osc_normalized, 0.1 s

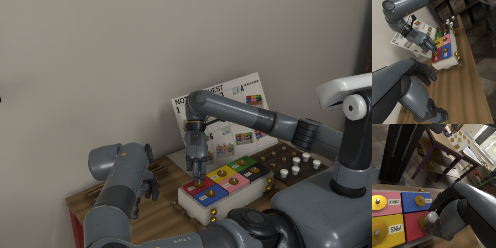R 553 4 131, 0 1 -100, -81 59 0, 20, tips 17 27 124, 25 64 125, 6 64 125, -14 42 56. L 438 260 209, 1 0 -100, -52 85 0, 66, tips 17 -6 124, 27 -88 125, 6 -88 125, -13 -40 67. Base. Camera -333 623 936, 73 -47 -50, -54 -84 0

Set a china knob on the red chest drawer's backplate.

[0.001, 0.000, -0.006, 0.000, 0.000, 0.000, 0.88, 0.000, 0.000, 0.000, 0.000, 0.000, 0.000, 0.000, 0.000, 0.000, 0.000, 0.000, 0.000, 0.000, 0.000, 0.000, 0.000, 0.000, 0.000, -0.37, 0.000, 0.000, 0.000, 0.000, 0.000, 0.000, 0.000, 0.000, 0.000, 0.000, 0.000, 0.000, 0.000, 0.000, 0.000]
